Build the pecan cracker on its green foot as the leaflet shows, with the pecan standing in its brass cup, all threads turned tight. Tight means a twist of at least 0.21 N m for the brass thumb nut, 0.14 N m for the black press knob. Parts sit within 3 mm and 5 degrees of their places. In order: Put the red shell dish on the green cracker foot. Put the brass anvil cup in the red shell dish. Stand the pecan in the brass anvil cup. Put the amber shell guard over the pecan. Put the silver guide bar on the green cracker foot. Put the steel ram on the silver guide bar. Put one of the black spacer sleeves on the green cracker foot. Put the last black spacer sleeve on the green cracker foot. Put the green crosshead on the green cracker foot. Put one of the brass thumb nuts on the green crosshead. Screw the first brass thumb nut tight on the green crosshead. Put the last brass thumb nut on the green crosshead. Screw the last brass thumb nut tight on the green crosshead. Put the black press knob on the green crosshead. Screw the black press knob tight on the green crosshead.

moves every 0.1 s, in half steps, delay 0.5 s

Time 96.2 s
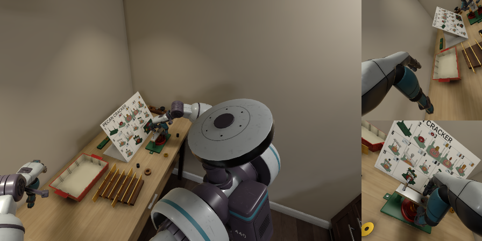C539 R475732501498600498407499538025t525527634i525589635m509555584e613699492 L364684362472595510518515403119t521514652i530370654m506370654e420655227

R500480500m500500501
R500458500
R500432500
R500416500
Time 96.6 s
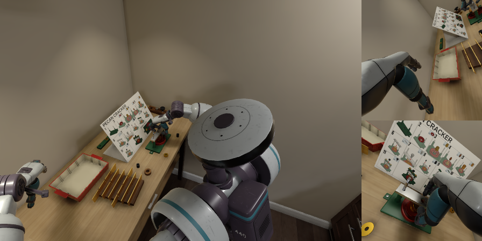C539 R475732501498600498407499538023t524528633i525589635m509555591e613699492 L364684362472595510518515403119t521514652i530370654m506370654e420655227

R500406500e480468516
R500406500e476464518
R500404500e472466518
R498404500e470470515
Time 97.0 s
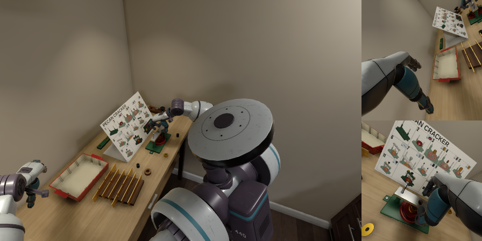C539 R475727501498600498407499538022t524528634i525589635m509554593e612698493 L364683362472595510518515403119t521514652i530370654m506370654e420655227

R498410500e470468515
R500424500e473470514
R500448500e479484508
R500466502
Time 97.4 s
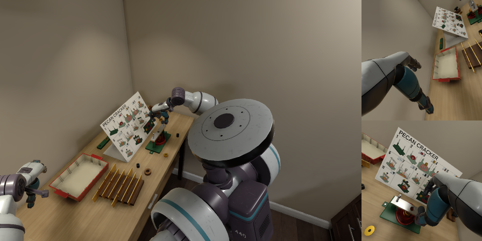C539 R475705501498600498407499538022t524529634i525589635m509554593e609691496 L364684362472595509518515403119t521514652i530370654m506370654e420655227

R500486502
hold
hold
hold
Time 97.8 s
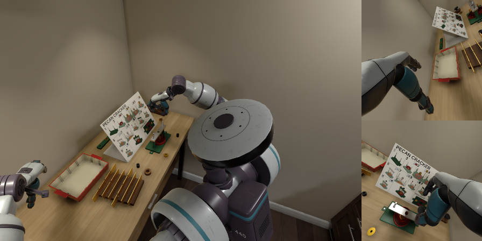C539 R475687501498600498407499538022t524529634i525589635m509554593e603685499 L364684362472595509518515403119t521514652i530370654m506370654e420656227

Rt501497504i499504506
Rt501486515i497517516
Rt500475520i497531518
Rt499467514i498531511
Rt499471504i500522501
Rt497483498
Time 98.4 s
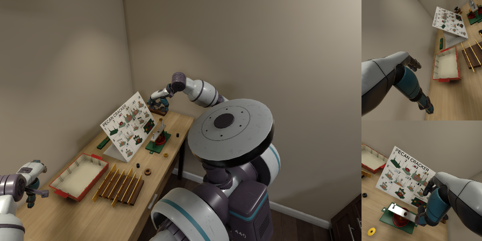C539 R475684501498600498407499538022t524529634i525589636m509554593e601684500 L364684362472595510518515403119t521514652i530370654m506370654e420655227

Rt498492498
hold
R500502504500502500500t499506501i499492502
R498512524504508504500t500511502i500489502
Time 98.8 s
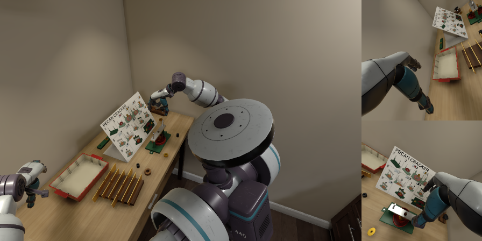C539 R475684501498600498407499538070t524498654i521623654m509554593e601684500 L364683362472595510518515403119t521514652i530370654m506370654e420655227

R496524548509514509500t500513501i500487501
R494536570513518511500t500512500i500489500
R490544583515522513500t500511500i500490500
R490548589517524516500t500510500i500490500
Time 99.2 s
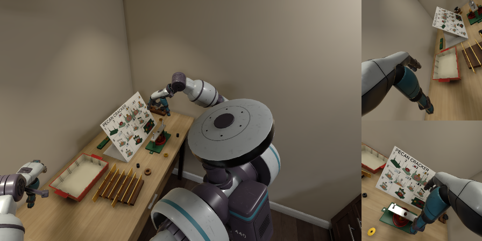C539 R475684501498600498407499538085t522486652i522629653m509554593e601684500 L364683362472595510518515403119t521514652i530370654m506370654e420655227

R490548591518526518500t500510500i500489500
R490548589518526518500t500511500i500489500
R490548589519526516500t500510500i500489500e509526489
R490550591517526514500t500510500i501489500
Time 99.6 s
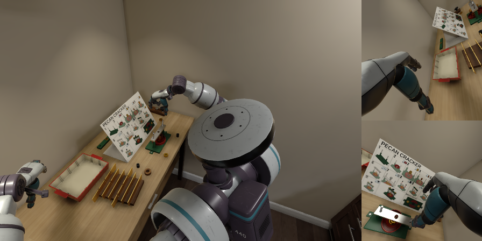C539 R473690513492600505413490548061t522502653i521613655m509554593e604686499 L364683362472595510518515403119t521514652i530370654m506370654e420655227

R487548593511526509500t499509500i500494500
R485550595498526502500t499509500i500495500
R483548597486526495500t500499500
R483548597483526492500t501506499i502488499m500500498
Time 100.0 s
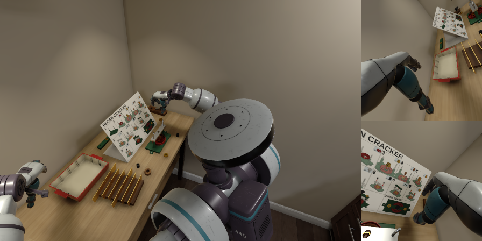C539 R471700533483597519425475561042t522515653i521599655m509554593e608692496 L364683362472595510518515403119t521514652i530370654m506370654e420655227

R483546597481526490500t500501500i500498500m499500500e421500509
R485542593483524490500t500502500i500498500m500500501
R486538587483524492500t500501500i499504500m500500501
R488532569483524492500
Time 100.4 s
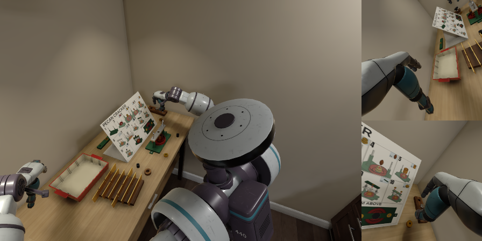C539 R468711554484596524439471574027t521525653i522591655m509554593e603697495 L364683362472595509518515403119t521514652i530370654m506370654e420655227

R489526553483524492500
R491528549489516493500
R491536549496508496500
R495540538500504498500
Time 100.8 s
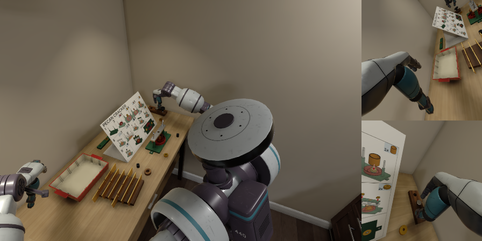C539 R465721574493599511452487587023t521527653i522586655m508554593e586698497 L364684362472595509518515403119t521514652i530370654m506370654e420656227

R496536524
R497520512
R500506502
hold
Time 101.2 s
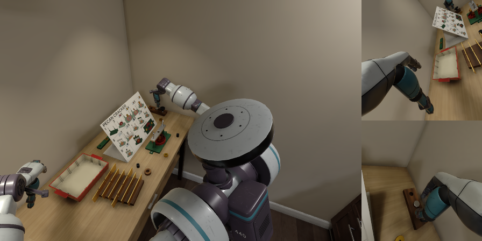C539 R464726585499600500464500593023t522528653i522588654m508554593e569695497 L364684362472595509518515403119t521514652i530370654m506370654e420656227

hold
R498518500
R498538500
R498544500
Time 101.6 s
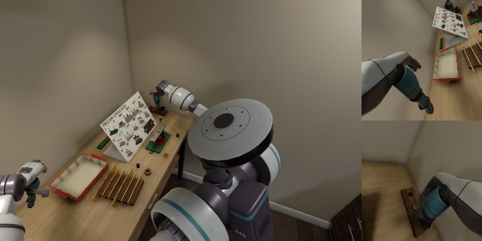C539 R463734591500600499466500594023t522528653i522588654m508554593e563695496 L364684362472595509518515403119t521514652i530370654m506370654e420655227

R498536500
R500522498
hold
R500498500
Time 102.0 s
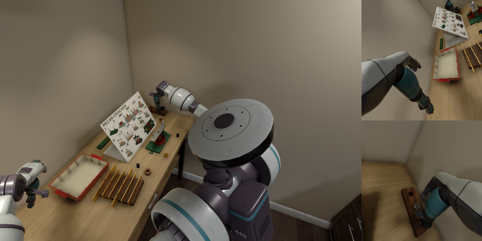C539 R463736590500600500466500594023t522528653i522588654m508554593e564696496 L364683362472595510518515403119t521514652i530370654m506370654e420655227

Rt500501500i500499500e502494502
Rt500505500i501496500
Rt500508500i501493500
Rt500511500i501490500
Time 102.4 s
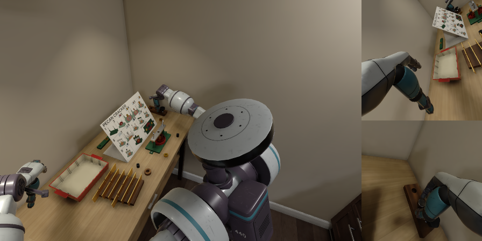C539 R463743590500600500466500594023t522528653i522588654m508554593e563699495 L364684362472595509518515403119t521514652i530370654m506370654e420655227

R500500500t499500500i500499500
Rt500504499i500496499m500500498
Rt501509497i501491497m500499496
Rt501514497i502487497
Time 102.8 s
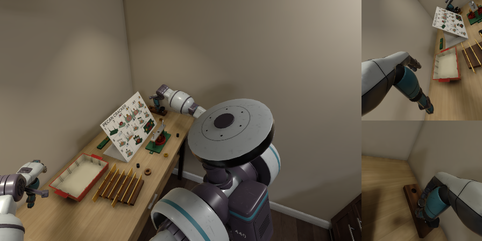C539 R463742590499600500466500594021t522529653i523587654m508554593e564699495 L364683362472595510518515403119t521514652i530370654m506370654e420655227

Ri502488497m500500496
Rm500500496
Rm500500496
Rm500500496
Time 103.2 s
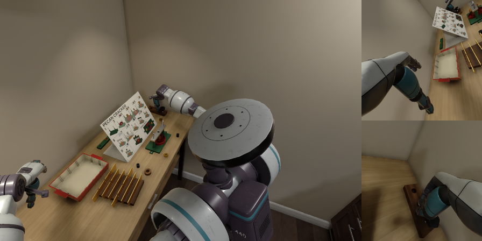C539 R463743590499600500466500594011t522536653i523580654m509554592e564699495 L364684362472595510518515403119t521514652i530370654m506370654e420655227

Rm500500496
R500496500
R500478500m500500496
R500456496
